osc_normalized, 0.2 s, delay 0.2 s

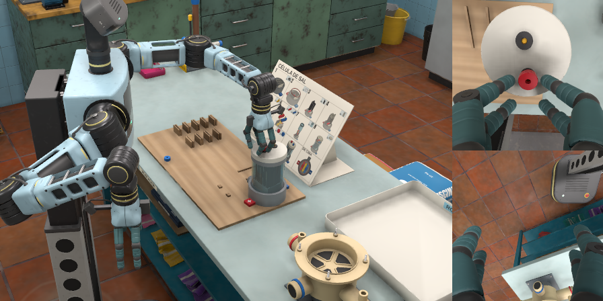R 132 -491 318, 0 0 -100, 0 100 0, 112, tips 19 -66 131, 19 66 131, -19 66 131, -19 -66 131. L 519 52 227, -1 0 -100, 44 -90 0, 31, tips 19 24 131, 19 -23 131, -19 -23 131, -19 23 131. Base. Camera 248 -1570 1248, 8 84 -53, 100 -10 0

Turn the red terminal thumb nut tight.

[0.000, 0.000, 0.000, 0.000, 0.000, 0.000, -1.00, 0.000, 0.000, 0.000, 0.000, 0.000, 0.000, 0.000, 0.000, 0.000, 0.000, 0.000, 0.000, 0.050, -0.009, 0.001, 0.001, -0.011, 0.687, 0.45, 0.000, 0.000, 0.000, 0.000, 0.000, 0.000, 0.000, 0.000, 0.000, 0.000, 0.000, 0.000, 0.000, 0.000, 0.000]
